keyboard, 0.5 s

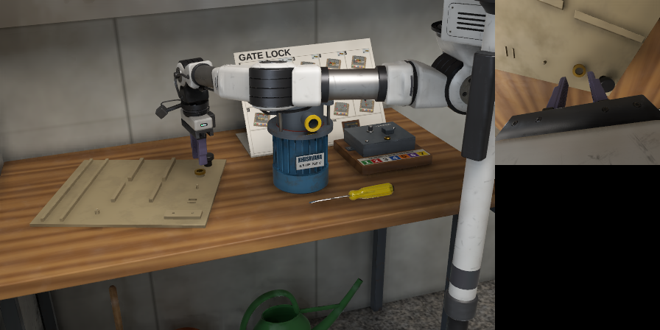R -153 599 1389, 0 100 1, -41 -1 91, 38. Base. Camera 663, -2 41 91, 100 5 0

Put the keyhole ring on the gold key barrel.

> a3 f31 w4
